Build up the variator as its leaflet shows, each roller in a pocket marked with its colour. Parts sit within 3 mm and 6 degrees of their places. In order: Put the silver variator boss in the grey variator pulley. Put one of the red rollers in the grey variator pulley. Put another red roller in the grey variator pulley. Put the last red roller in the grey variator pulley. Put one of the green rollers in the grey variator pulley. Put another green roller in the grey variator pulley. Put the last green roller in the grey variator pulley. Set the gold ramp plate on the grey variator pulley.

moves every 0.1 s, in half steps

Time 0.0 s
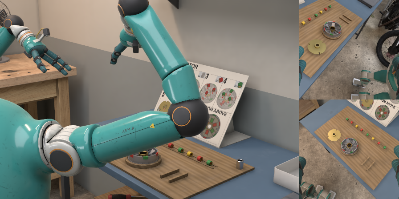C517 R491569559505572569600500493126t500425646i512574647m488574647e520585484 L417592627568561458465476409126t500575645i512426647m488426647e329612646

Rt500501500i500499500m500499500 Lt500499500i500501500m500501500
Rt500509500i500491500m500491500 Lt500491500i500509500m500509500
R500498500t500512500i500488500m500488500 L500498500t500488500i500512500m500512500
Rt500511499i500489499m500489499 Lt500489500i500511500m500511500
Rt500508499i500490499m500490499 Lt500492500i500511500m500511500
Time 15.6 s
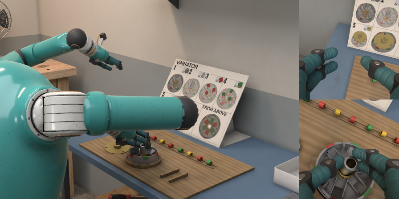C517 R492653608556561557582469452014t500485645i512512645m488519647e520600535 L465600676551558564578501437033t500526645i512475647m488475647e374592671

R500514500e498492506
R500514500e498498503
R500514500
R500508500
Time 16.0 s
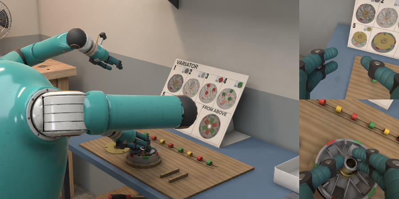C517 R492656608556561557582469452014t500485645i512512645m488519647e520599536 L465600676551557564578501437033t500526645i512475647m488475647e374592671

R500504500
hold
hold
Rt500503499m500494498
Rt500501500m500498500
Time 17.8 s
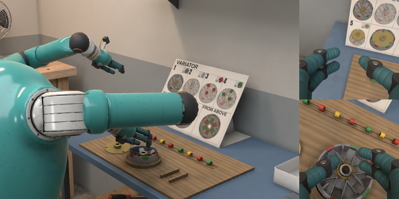C517 R492651608556561557582470452027t500477646i512521646m488522646e520597536 L467603674551558564577502436027t500523645i512478647m488478647e377594671

R525418484508514503500e512438484 L549564467509514512500i500503499m500503499
R546426470508518503500e520426465 L554572463510516513500t500492498i500507498m500507498
R564440456509518505500e526440437 L554574463510518513500t500498500i500502500m500502500
R573450448508518506500 L555576462512520514500t500495498i500505499m500505499
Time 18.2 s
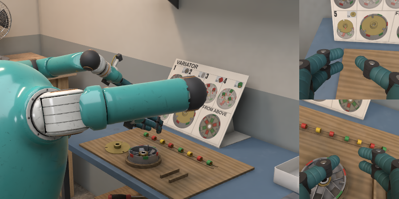C517 R503634601561559553576476440028t500477646i512521646m488522646e525584528 L480620665554558561567515427017t500518644i512484646m488484646e387602670

R575452447509518505500 L555574462512518514500t500503501i500497501m500497501
R576450448509516505500 L555572462510518513500
R576452448509516505500 L554574463509518515500
R576452448509518505500 L555574462510520513500
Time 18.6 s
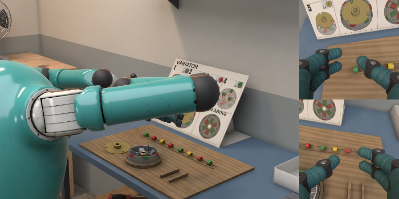C517 R519624589565558549569484429028t500477646i512521646m488522646e529577507 L492636657555559558554527421021t500520645i512481646m488481646e397610666

R576454448509518505500 L554572463510520513500
R576452448508516503500 L545570469510518513500
R575452447508516503500 L534566476509514512500
R575452447509518505500 L519558485505512509500
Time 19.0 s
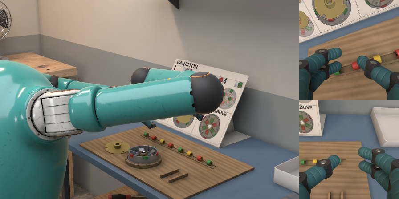C517 R536613578569557544560490420028t500477646i512521646m488522646e528572487 L501651651557561556541537417022t500520645i512481647m488481647e405616661

R576452448509518505500 L506546495505510506500
R575452449509518505500 L500524500
R573452448508516506500
R564458454506514505500 L500500500
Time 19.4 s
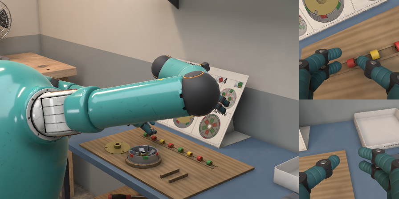C517 R552603567572558539549498413028t500477646i512521646m488522646e524568472 L501655651558561555538539416022t500520645i512481647m488481647e405618660

R551468464506512502500
R528482481
R509494495
hold
hold
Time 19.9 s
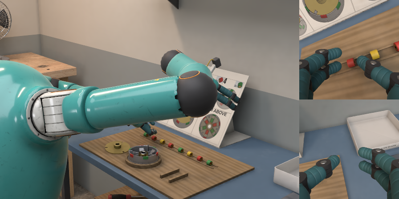C517 R557600563573557538546500411028t500477646i512521646m488522646e521566467 L501656651558561555538539416022t500520645i512481647m488481647e405618660

hold
hold
L502514507
L505528514e500492503
L506536515e504482505
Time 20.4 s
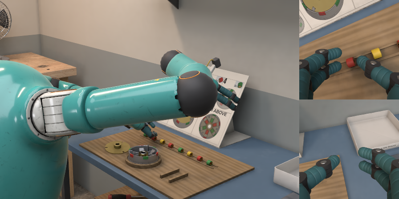C517 R557600563573557538546500411028t500477646i512521646m488522646e521567467 L501659652557561555538539416022t500520645i512481647m488481647e405617660

L506534515e506478505
L505532509e508482503
L505524506e508486503
Le506492502
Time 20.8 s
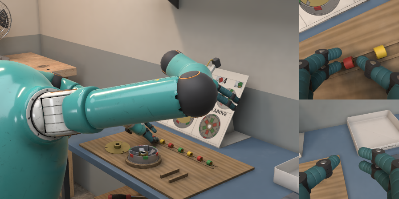C517 R557600563573557538546500411028t500477646i512521646m488522646e521567467 L503665654558561555538539416021t500520645i512481647m488481647e407614661

hold
Lt500501501
hold
Lt500498501i500504500m500504500
Lt500496500i500505500m500505500
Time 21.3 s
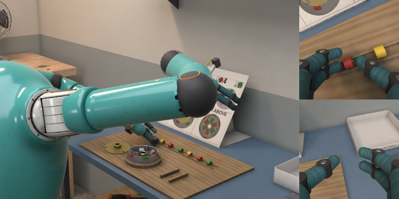C517 R557600563573557538546500411028t500477646i512521646m488522646e521567467 L503665654558561555538539416018t500518646i512483647m488483647e407613661

L499504502t500495500i500505500m500505500
Lt500495500i500505500m500505500
Lt500495500i500505500m500505500
Lt500495500i500505500m500505500
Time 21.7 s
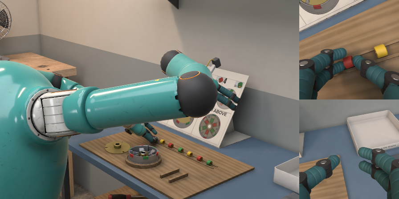C517 R557600563573557538546500411028t500477646i512521646m488522646e521567467 L502666654558561555538539416008t500513646i512489647m488487647e407613661

Lt500501500i500505500m500500499
Li500505500m500500499
Li500505500
Lt500495499i500501499m500504499
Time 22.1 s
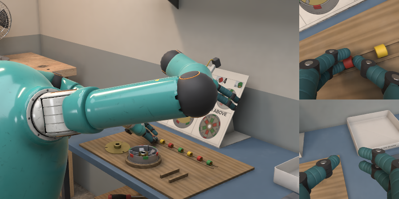C517 R557600564573557538546500411028t500477646i512521646m488522646e521567467 L502666654558561555538539416006t500514646i512494647m488487647e407613661

hold
hold
Lm500505499
Lm500505499
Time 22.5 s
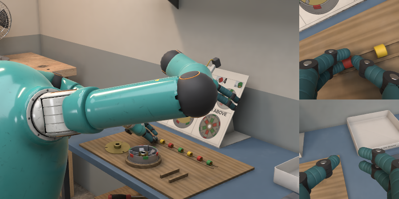C517 R557600563573557538546500411028t500477646i512521646m488522646e521567467 L502666654558561555538539416005t500512646i512493646m488487647e407613661

hold
L500496500
L500478500497494500500
L501456498493488502500
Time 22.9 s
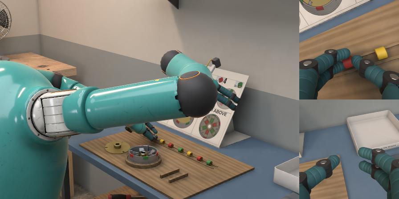C517 R557600564573557538546500411028t500477646i512521646m488522646e521567467 L502662654556562555540538417005t500512646i512493646m488487647e408613661

L501444496489478504500
L501442493486470505500
L499448482485466506500
L495456468485466506500e550470478
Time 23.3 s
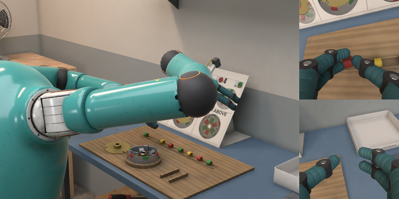C517 R557600564573557537546500411028t500477646i512521646m488522646e521567467 L502651651541569559556532424005t500512646i512493646m488487647e415608659

L491468453484468505500e554458476
L491480447484468505500e554454473
L487490445484466508500e555458469
L489492443485466506500e551460467
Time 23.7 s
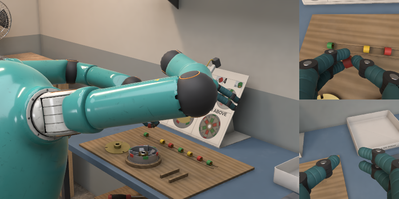C517 R557600563573557537546500411028t500477646i512521646m488522646e521567467 L499647640523577559572526436005t500512646i512493646m488487647e426599654

L489498443485466506500e547464466
L489498443484466505500e543464465
L489500443484468505500e537464465
L489500443484468505500e535464464
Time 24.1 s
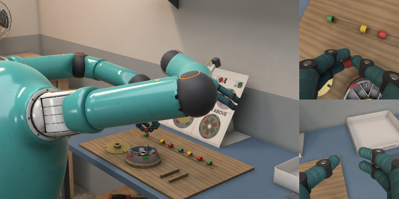C517 R557600563573557538546500411028t500477646i512521646m488522646e521567467 L496647628507584553585523453005t500512646i512493646m488487647e435591646

L487504445484466508500e533468465
L487508445484466508500e529472467
L489514449484468505500e523482470
L490522454484470505500e518492474
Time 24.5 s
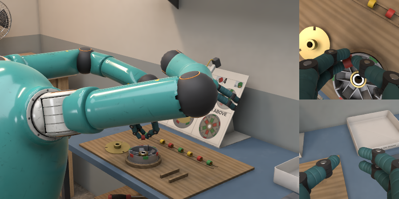C517 R557600563573557538546500411028t500477646i512521646m488522646e521567467 L493649616491590543593523473005t500512646i512493646m488487647e441585639

L494534472489478504500e512496481
L499540492494488501500e509498489
L500528500e502500497
hold
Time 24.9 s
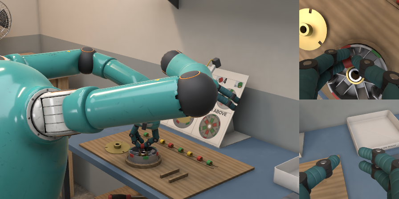C517 R557600564573557538546500411028t500477646i512521646m488522646e521567467 L493655614486591539595523480005t500512646i512493646m488487647e443585636

R500498500
hold
L502500501
L502508501500500503500
L502514501499500504500
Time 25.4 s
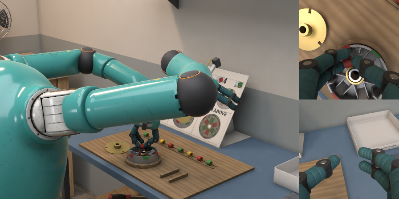C517 R557600564573557538546500411028t500477646i512521646m488522646e521566467 L493656614486591539595523480005t500512646i512493646m488487647e444585636

L502512501
hold
hold
hold
Lt500499499m500502499
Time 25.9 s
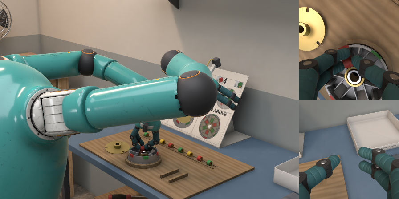C517 R557600564573557538546500411028t500477646i512521646m488522646e521566467 L493658614485591538595525479005t500512646i512493646m488487647e444586635

Lt500501500m500501500
Lt500502500i500498500m500498500
Lt500503500i500497500m500497500
Lt500503500i500495500m500496500
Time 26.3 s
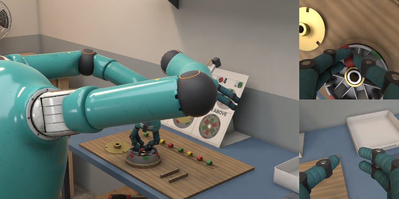C517 R557600564573557538546500411028t500477646i512521646m488522646e521566467 L493658614485591538595525479008t500514646i512492646m488485648e444586635

Lt500504500i500493501
Li500494501m500499500
Li500495500m500500499
Li500497500
hold
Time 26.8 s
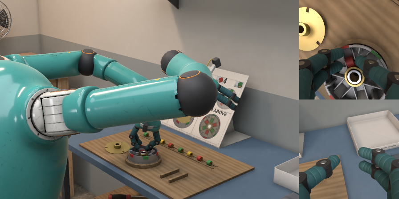C517 R557600564573557538546500411028t500477646i512521646m488522646e521566467 L493658614485591538595525479017t500518646i512484646m488483647e444586635

hold
hold
L500480500503508500500
L502462501506514499500m500501500
L511458509511522496500
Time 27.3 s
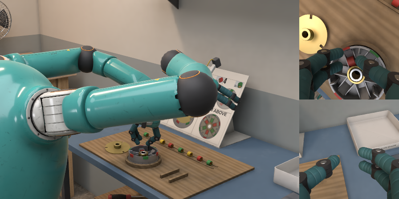C517 R557600564573557538546500411028t500477646i512521646m488522646e521566467 L493654614487590541594525475017t500518646i512484646m488483647e444583636

L521470516514530495500
L530482521515534494500
L533490526515534494500
L535494527515534494500
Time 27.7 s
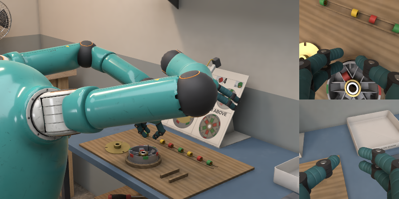C517 R557600563573557538546500411028t500477646i512521646m488522646e521566467 L499649619502586551587524456017t500518646i512484646m488484647e443579636

L533498529515534494500
L533500529515534494500
L533502529515536494500
L535502527515536494500
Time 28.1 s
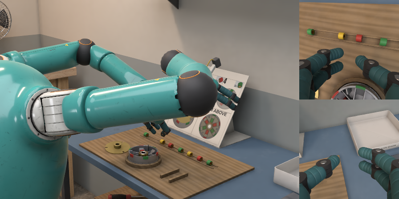C517 R557600564573557538546500411028t500477646i512521646m488522646e521566467 L507649625520579558574527438017t500518646i512484646m488484647e442577638

L533504529515534494500
L533508529515534494500
L532514527516534492500
L526524522516534492500
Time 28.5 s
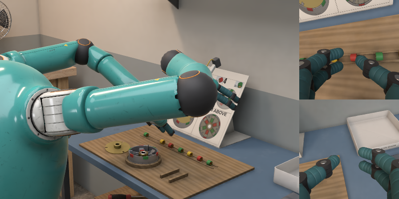C517 R557600564573557538546500411028t500477646i512521646m488522646e521566467 L516651632540570559555532423017t500518646i512484646m488484647e440578640

L518534516515534494500
L508540509514532495500
L500538503512530494500
L497526500508518496500
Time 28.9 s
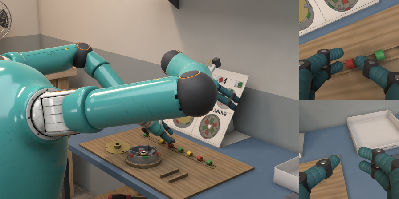C517 R557600564573557538546500411028t500477646i512521646m488522646e521566467 L517659634556563554538538416017t500518646i512484646m488484647e437581644

hold
hold
L500500500500500500500
L502502501t500502499i500497500m500497500
L503514510
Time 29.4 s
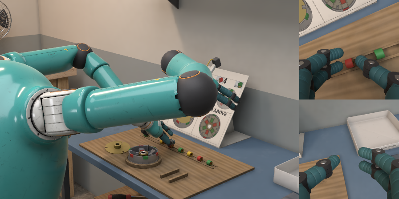C517 R557600563573557538546500411028t500477646i512521646m488522646e521566467 L517659634556562554538539416018t500518646i512483646m488483647e437582644

L503526515t500502500
L503530512
L504524508
L502514504
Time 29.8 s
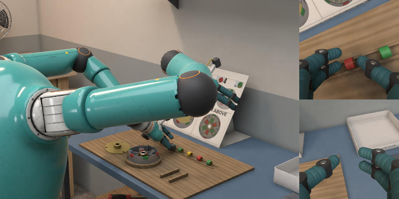C517 R557600564573557538546500411028t500477646i512521646m488522646e521566467 L518665636556563554538539416022t500520646i512481646m488481647e437586644

hold
hold
Lt500496500i500504500m500504500
Lt500495500m500505500
Lt500495500i500504500m500505500
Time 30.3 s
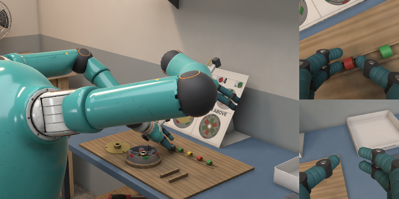C517 R557600563573557538546500411028t500477646i512521646m488522646e521566467 L518665636556563554538539416018t500518645i512483646m488483647e437587644

Lt500495500i500505500m500505500
Lt500495500m500505500
Lt500495500i500505500m500505500
Lt500500499i500505500m500500499
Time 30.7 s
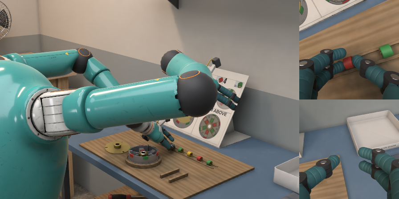C517 R557600564573557538546500411028t500477646i512521646m488522646e521566467 L518665636556563554538539416008t500513646i512488646m488487648e437587644

Lt500501499i500505500
Li500505500
Li500502500
Lt500497499i500501499m500503499
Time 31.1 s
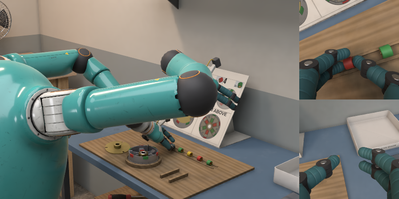C517 R557600564573557538546500411028t500477646i512521646m488522646e521566467 L518665636556563554538539416007t500514645i512493647m488486646e437587644

hold
hold
Li500499500
hold
hold
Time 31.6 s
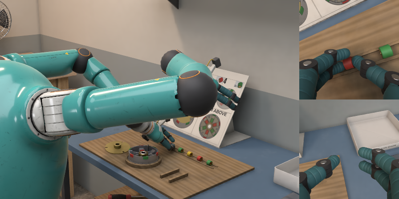C517 R557600564573557538546500411028t500477646i512521646m488522646e521566467 L518665636556563554538539416006t500513645i512493646m488487646e437587644

L500476500498500503500
L500450497495500506500
L495426491490500510500e489436507
L482422478485498516500
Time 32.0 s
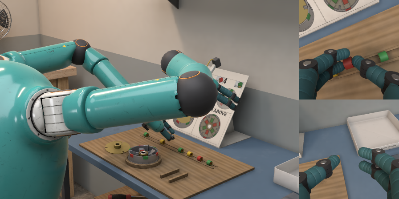C517 R557600564573557538546500411028t500477646i512521646m488522646e521567467 L517654635553568551536536414006t500513645i512493646m488487646e436579645

L462436458484498521500
L444462439484498521500
L435484427483498522500
L434494426481498521500
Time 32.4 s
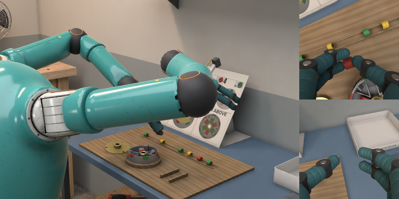C517 R557600564573557538546500411028t500477646i512521646m488522646e521567467 L507647624542580543532531411006t500513645i512493646m488487646e433569646

L432502424481498521500e502482491
L434508426484498521500e507486488
L442516432484498521500e511502489
L450530443485498519500
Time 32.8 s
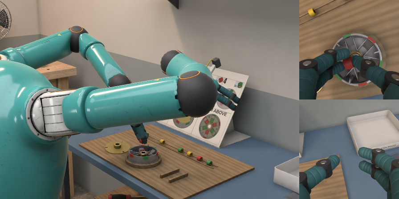C517 R557600563573557537546500411028t500477646i512521646m488522646e521567467 L491649606528591532529523407006t500513645i512493646m488487646e434567644

L472538468490498513500
L490540490
L500526500499500502500
hold
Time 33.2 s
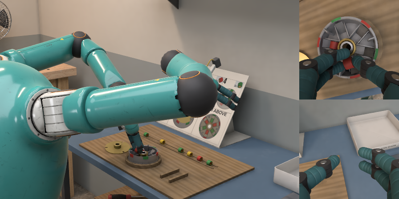C517 R557600564573557538546500411028t500477646i512521646m488522646e521567467 L489655603524593529529522407006t500513645i512493646m488487646e436572643

hold
hold
L498506499
L498512499
L498516499
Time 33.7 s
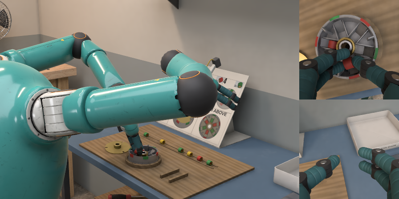C517 R557600564573557538546500411028t500477646i512521646m488522646e521567467 L489657603524593529529522407006t500513645i512493646m488487646e436573643

L500514500500498500500
hold
hold
hold
Lt500499500m500501500
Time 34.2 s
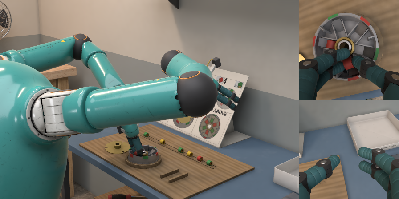C517 R557600564573557538546500411028t500477646i512521646m488522646e521567467 L489658603524593529529522407006t500513645i512493646m488487646e437574643

Lt500499500m500501500
Lt500502500i500498500m500498500
Lt500503500i500497500m500497500
Lt500504500i500496500m500496500
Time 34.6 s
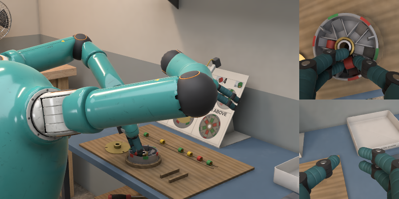C517 R557600563573557538546500411028t500477646i512521646m488522646e521567467 L489658603524593529529522407010t500515645i512491646m488485646e437574643

Lt500502500
Lm500497500
hold
Lm500498500
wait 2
L501476498504500498500
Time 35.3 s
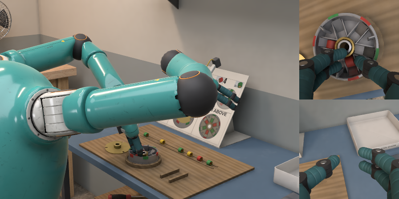C517 R557600564573557538546500411028t500477646i512521646m488522646e521567467 L489658603524593529529522407014t500517645i512489646m488481646e437574643

L507454498506500495500
L540450498510502487500i500497500m500501500
L572464498514502483500i500496500m500502500
L595480498518502481500t500501500i500496501
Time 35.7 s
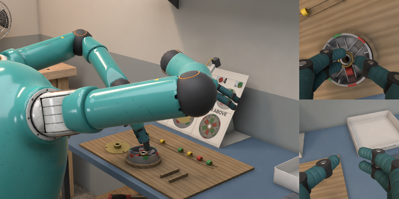C517 R557600564573557538546500411028t500477646i512521646m488522646e521567467 L494650603530589534530525408015t500517645i512487646m488482646e439569639

L602494499519502479500
L604500500517502478500
L604502500517502478500i500499500e538520441
L604504500517502478500e538524435
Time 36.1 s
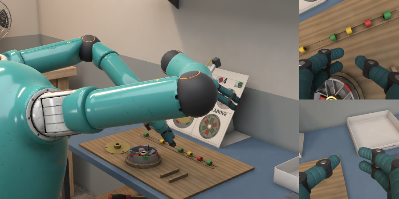C517 R557600563573557537546500411028t500477646i512521646m488522646e521567467 L517649603542579545533532411017t500517645i512484647m488483646e448573627

L602508499517504478500
L588526498517504478500
L567546499516502479500
L537552501512502484500
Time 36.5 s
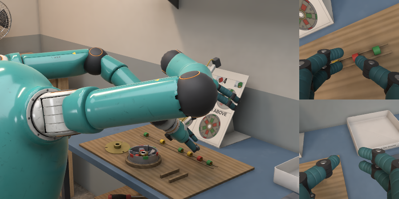C517 R557600563573557537546500411028t500477646i512521646m488522646e521567467 L538654603555564554538539416017t500518645i512484647m488483646e454583614

L513546500509502489500
L500530500505502494500
hold
hold
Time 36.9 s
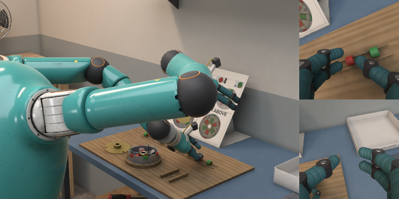C517 R557600564573557538546500411028t500477646i512521646m488522646e521567467 L540660604559559556539540417017t500518645i512484647m488483646e455588611

hold
L505512509t500503500i500497500m500498500
L511524516
L509530515t500502500
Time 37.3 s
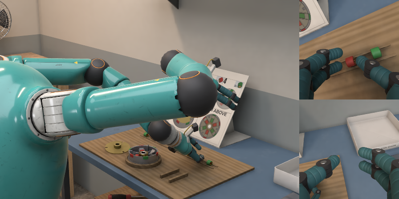C517 R557600563573557538546500411028t500477646i512521646m488522646e521567467 L541662605559559556539540417020t500520645i512482647m488482646e455590611

L505524506
L503514502
hold
L499506502500500500500t500502501
